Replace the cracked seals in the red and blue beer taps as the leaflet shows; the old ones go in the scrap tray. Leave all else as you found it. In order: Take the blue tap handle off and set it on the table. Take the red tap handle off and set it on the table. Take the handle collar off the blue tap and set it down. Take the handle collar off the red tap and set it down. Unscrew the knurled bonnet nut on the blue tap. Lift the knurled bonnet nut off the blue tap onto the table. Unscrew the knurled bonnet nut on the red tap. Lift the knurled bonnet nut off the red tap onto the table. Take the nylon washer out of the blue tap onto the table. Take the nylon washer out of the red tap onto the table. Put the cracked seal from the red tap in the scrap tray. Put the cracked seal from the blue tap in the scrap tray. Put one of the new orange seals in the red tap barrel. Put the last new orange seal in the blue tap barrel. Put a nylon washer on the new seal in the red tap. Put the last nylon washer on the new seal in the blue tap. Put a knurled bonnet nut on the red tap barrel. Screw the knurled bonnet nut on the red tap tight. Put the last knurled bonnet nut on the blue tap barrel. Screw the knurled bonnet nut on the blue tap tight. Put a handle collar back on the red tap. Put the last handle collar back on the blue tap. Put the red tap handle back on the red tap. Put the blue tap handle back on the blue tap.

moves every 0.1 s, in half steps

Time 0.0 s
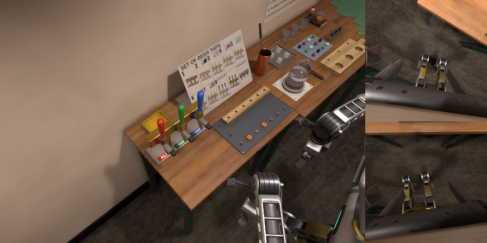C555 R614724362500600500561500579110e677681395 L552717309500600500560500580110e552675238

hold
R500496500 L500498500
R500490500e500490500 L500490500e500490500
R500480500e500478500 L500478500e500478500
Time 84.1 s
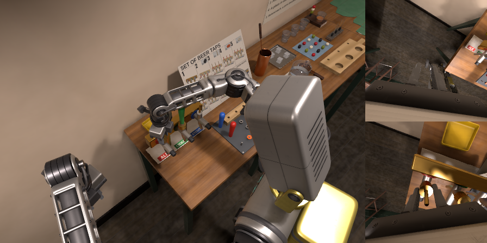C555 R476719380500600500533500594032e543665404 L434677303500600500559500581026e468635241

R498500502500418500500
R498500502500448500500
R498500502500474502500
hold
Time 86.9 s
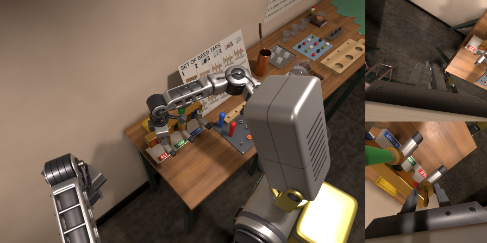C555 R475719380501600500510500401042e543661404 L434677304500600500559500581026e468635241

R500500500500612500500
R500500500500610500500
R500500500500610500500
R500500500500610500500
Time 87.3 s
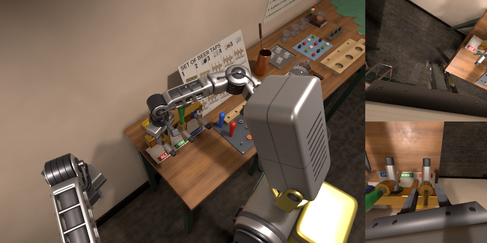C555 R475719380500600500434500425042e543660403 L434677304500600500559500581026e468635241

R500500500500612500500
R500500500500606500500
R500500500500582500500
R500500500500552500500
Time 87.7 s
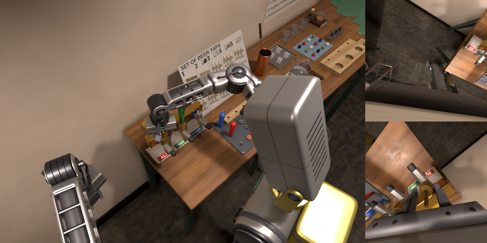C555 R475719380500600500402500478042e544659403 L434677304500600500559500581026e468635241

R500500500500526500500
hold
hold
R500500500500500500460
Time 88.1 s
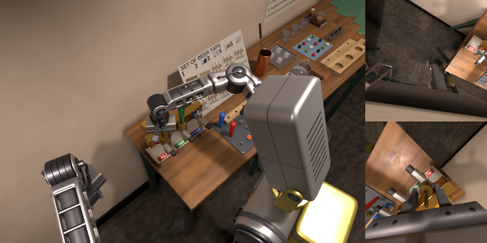C555 R475719380500600500400500490039e544659403 L434677304500600500559500581026e468635241

R500500500500500500460
R500500500500500500469
hold
R500500500500496500500
R500500500500482500500
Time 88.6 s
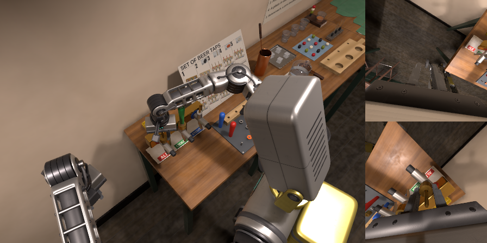C555 R475719380500600500401500489031e544659403 L434677304500600500559500581026e468635241

R500498500500464500500
R500498500500434500500e496496497
R500498500500406500500
R500498500500392500500
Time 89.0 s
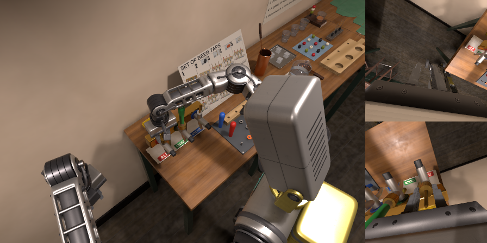C555 R475719380500600499422500438031e543659403 L434677304500600500559500581026e468635241

R500498500500388500500
R500498500500388500500
R500498500500390500500
R500500500500390500500
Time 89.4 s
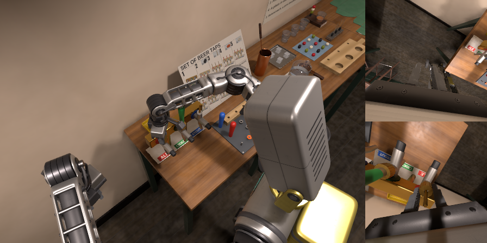C555 R475719380501600500492500400031e543661403 L434677304500600500559500581026e468635241

R500500500500388500500
R500500502500388500500
R500500502500390500500
R500500502500390502500
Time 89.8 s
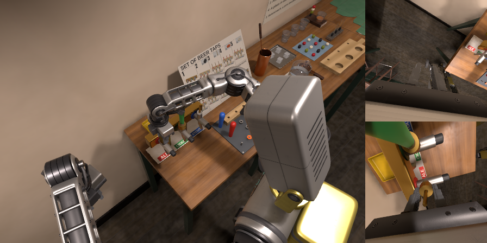C555 R475719380501600500568500426031e543662404 L434677303500600500559500581026e468635241

R500500502500388502500
R500500502500388500500
R500500502502390500500
R500500502502390500500
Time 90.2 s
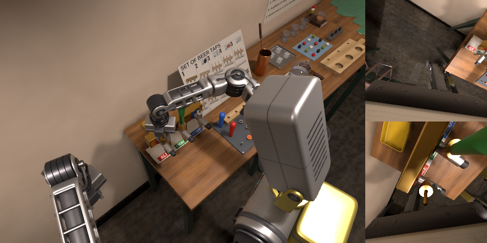C555 R475719380500600500600500499031e543663404 L434677303500600500559500581026e468635241

R500500502500388500500
R500500502500388500500
R500500502500390500500
R500500502500390500500
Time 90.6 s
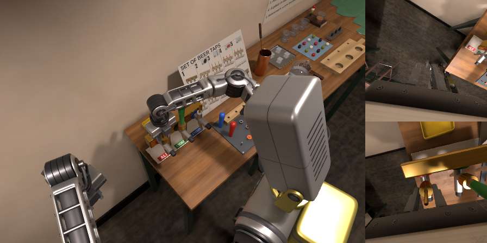C555 R475719380500600500569500573031e543665404 L434677303500600500559500581026e468635241

R498500502500390500500
R498500502500388500500
R498500502500394502500e504496503
R498500502500418502500
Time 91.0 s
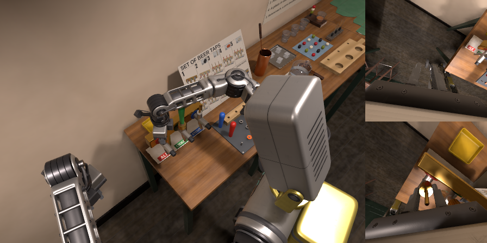C555 R476719380500600500497500600031e543665404 L434677304500600500559500581026e468635241

R498500502500446500500
R498500502500474500500
hold
hold
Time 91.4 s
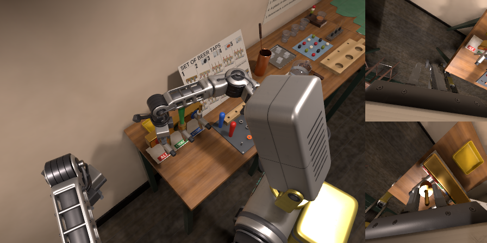C555 R476719380500600500480500598031e543665404 L434677303500600500559500581026e468635241

R498500502500500500511
hold
hold
R500500498
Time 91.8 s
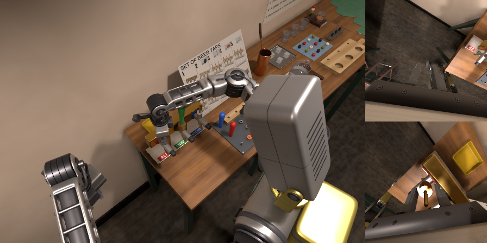C555 R475719380500600500480500598042e543665404 L434677304500600500559500581026e468635241

R500500498500504500500
R500500498500518500500
R500500500500536500500
R500500500500566500500
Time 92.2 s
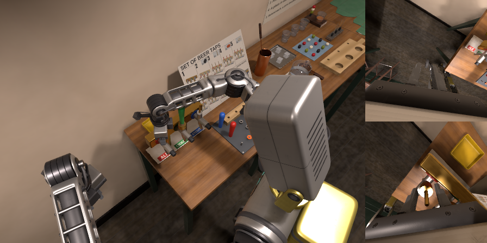C555 R475719380500600500493500600042e543665404 L434677304500600500559500581026e468635241

R500500500500594500500
R500500500500608500500
R500500500500612500500
R500500500500612500500
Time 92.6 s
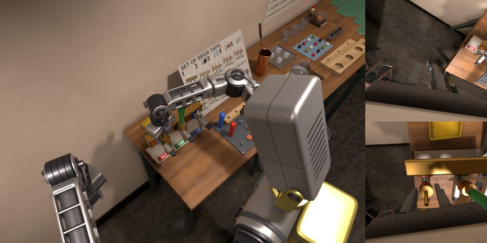C555 R475719380500600500571500571042e543664404 L434677304500600500559500581026e468635241

R500500500500610500500
R500500500500610500500
R500500500500610500500
R500500500500612500500
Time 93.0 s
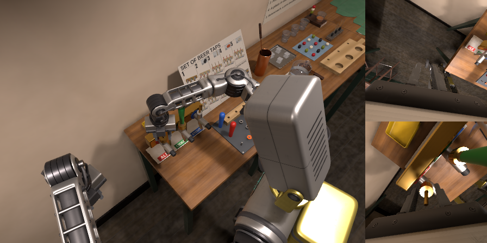C555 R475719380500600500600499507042e543664404 L434677304500600500559500581026e468635241

R500500500500612500500e500488498
R500500500500610500500
R500498500500610502500
R502500500500612500500
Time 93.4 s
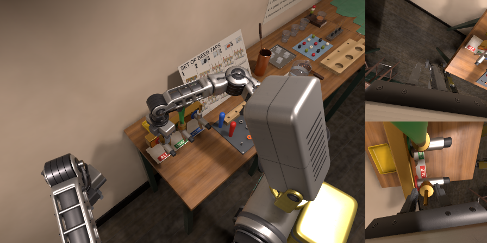C555 R475719380500600500566500425042e543662404 L434677304500600500559500581026e468636241

R502500500500612500500
R500500500500610500500
R500500500500610500500
R500500500500610500500
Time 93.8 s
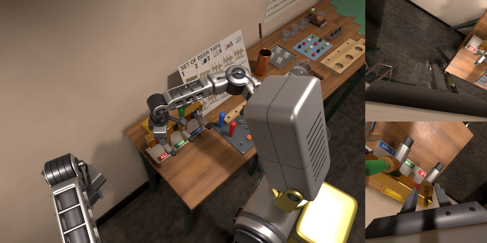C555 R475719380500600500489500401042e543661404 L434677304500600500559500581026e468636241

R498500500500610500500
R498500498500612500500
R500500500500612500500
R502500500500610500500
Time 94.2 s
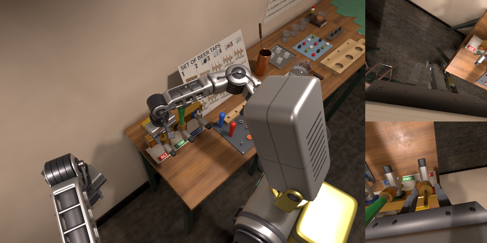C555 R475719380500600500420500440042e543660403 L434677304500600500559500581026e468636241

R502500500500606500500e500486498
R500500500500582500500
R498500500500552500500
R500500500500526500500
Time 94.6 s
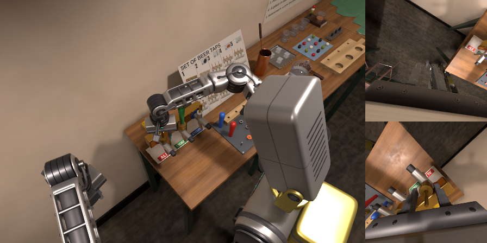C555 R475719380500600500401500486042e543658403 L434677304500600500559500581026e468635241

R500500500
hold
hold
R500500500500500500460
R500500500500500500460
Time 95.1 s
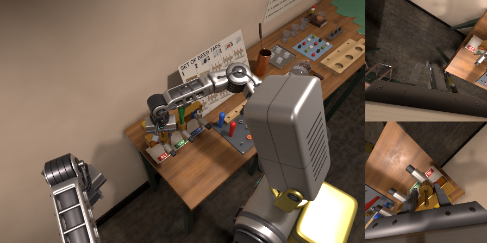C555 R475719380500600500400500490042e544658403 L434677304500600500559500581026e468635241

R500500500500500500460
hold
R500500500500490500500
R500498500500474500500
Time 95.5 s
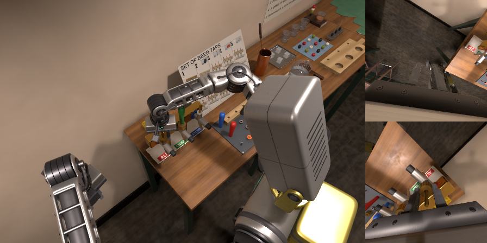C555 R475719380500600500401500487031e544658403 L434677304500600500559500581026e468635241

R500498500500448500500
R500498500500418500500
R500498500500398500500
R500498500500390500500
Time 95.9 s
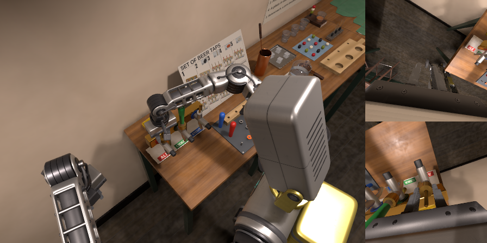C555 R475719380500600500422500438031e544659404 L434677304500600500559500581026e468635241

R500498500500388500500
R500498500500390500500
R500500500500390500500
R500500500500388500500
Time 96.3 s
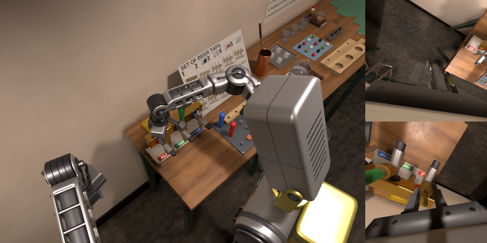C555 R475719380500600500482500402031e543661404 L434677304500600500559500581026e468635241

R500500502500388500500
R500500502500390500500
R500500502502390500500
R500500502502388500500
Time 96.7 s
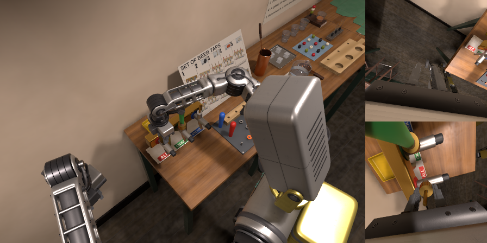C555 R475719380500600500568500426031e543663404 L434677303500600500559500581026e468635241

R500500502500388500500
R500500502500390500500
R500500502502390500500
R500500502502388500500
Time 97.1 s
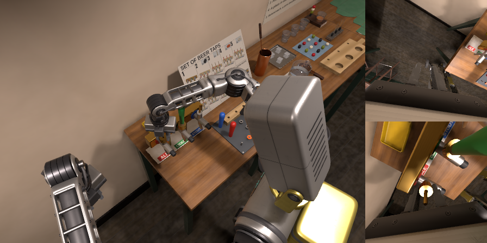C555 R475719380500600500599500489031e543664404 L434677303500600500559500581026e468635241

R500500502500388500500e502494500
R500500502500390500500
R500500502500390500500
R500500502500388502500
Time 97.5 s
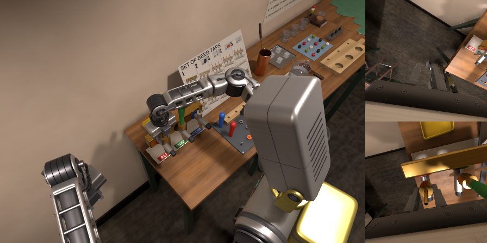C555 R475719380500600500576500565031e543664404 L434677303500600500559500581026e468636241

R500500502500388502500
R498500502500390500500
R498500502500406500500
R498500502500432502500
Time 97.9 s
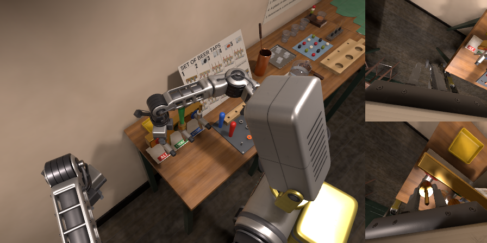C555 R475719380500600500505500600031e543665404 L434677303500600500559500581026e468635241

R498500502500460502500
hold
hold
R498500502500500500500
hold
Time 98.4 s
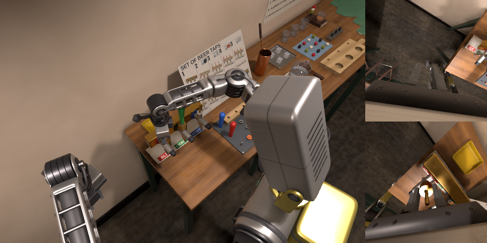C555 R475719380500600500480500598031e543665404 L434677303500600500559500581026e468635241

hold
R498500502500502502511
hold
hold
R500500498500500500500
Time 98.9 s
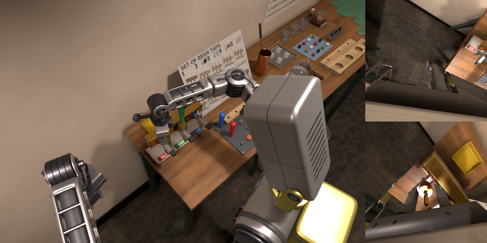C555 R475719380500600500480500598042e543665404 L434677304500600500559500581026e468635241

R500500498500508500500
R500500500500524500500
R500500500500552500500
R500500500500584500500
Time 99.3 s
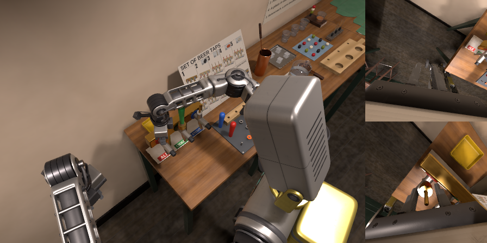C555 R475719380500600500493500600042e543665404 L434677304500600500559500581026e468635241

R500500500500604500500
R500500500500610500500
R500500500500610500500
R500500500498610500500
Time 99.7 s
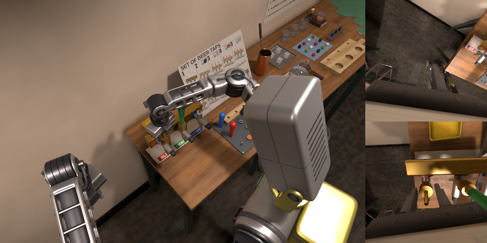C555 R475719380500600501571500571042e543664404 L434677304500600500559500581026e468635241

R500500500498610500500
R500500500500612500500e498490498
R500500498500612500500
R500500498500610500500
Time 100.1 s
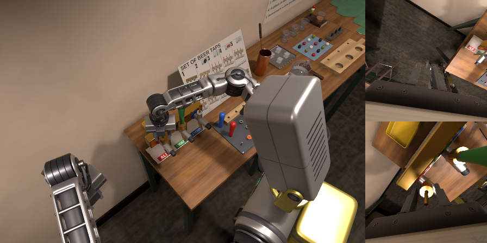C555 R475719380500600500600500496042e543663404 L434677304500600500559500581026e468635241

R500500500500610500500
R500500500500610500500
R500500500500612500500
R500500500500612500500
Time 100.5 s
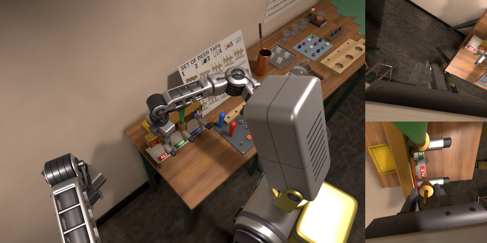C555 R475719380500600500565500424042e543662404 L434677304500600500559500581026e468635241

R500500500500610500500
R500500500500610500500
R502500500500610500500
R502500500500610500500e504486501
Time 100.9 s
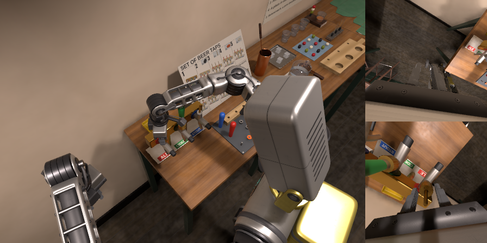C555 R475719380500600500500500400042e543661404 L434677304500600500559500581026e468635241

R500500500500612500500
R498500500500612500500
R500500500500610500500
R500500500500610500500
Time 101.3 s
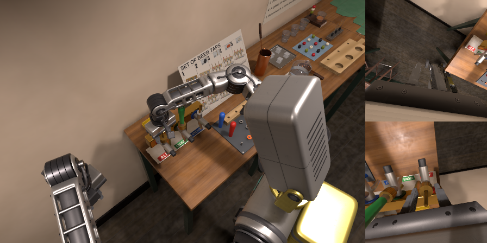C555 R475719380500600500420500440042e543659403 L434677304500600500559500581026e468635241

R500500500500596500500
R500500500500568500500
R500500500500538500500
R500500500500516500500
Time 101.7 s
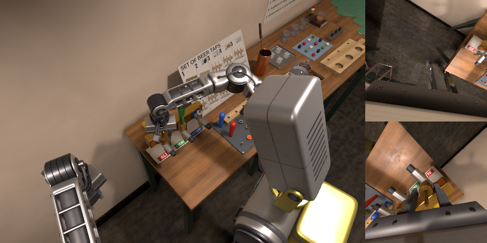C555 R475719380500600500401500488042e544658403 L434677304500600500559500581026e468635241

hold
hold
R500500500500498500460
R500500500500498500460
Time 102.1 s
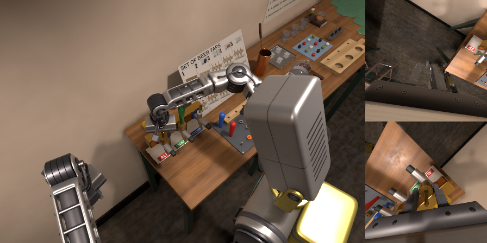C555 R475719380500600500401500490031e544658403 L434677304500600500559500581026e468635241

R500500500500500500490
R500500500500500500490
R500500500500498500490
R500498500500484500500
R500498500500464500500
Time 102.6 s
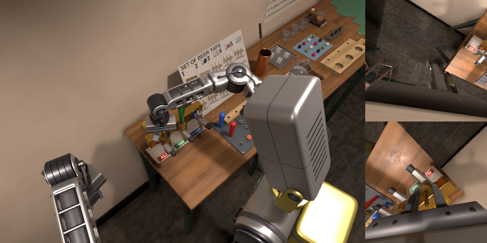C555 R475719380500600500401500488031e544658403 L434677304500600500559500581026e468635241

R500498500500432500500
R500498500500404500500
R500498500500392500500
R500498500500390500500
